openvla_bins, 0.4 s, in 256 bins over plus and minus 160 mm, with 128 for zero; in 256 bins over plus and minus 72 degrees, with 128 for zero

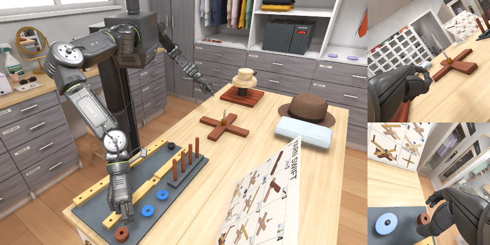R -157 255 624, 3 90 44, 23 42 -88, 49, tips 12 8 104, 20 70 105, 6 70 105, -8 34 55, -18 33 50. L 140 -154 1271, 25 96 14, -66 6 75, 0, tips 28 -66 79, 24 -92 102, 4 -33 54, -8 -32 49, -18 -32 46. Base. Camera 629, -1 -84 -54

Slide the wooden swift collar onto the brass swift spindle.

117 150 120 135 129 130 156 128 128 128 128 128 128 128 128 128 128 128 128 128 128 128 128 128 128 128 128 128 0 128 128 128 128 128 128 128 128 128 128 128 128 128 128 128 128 128 128
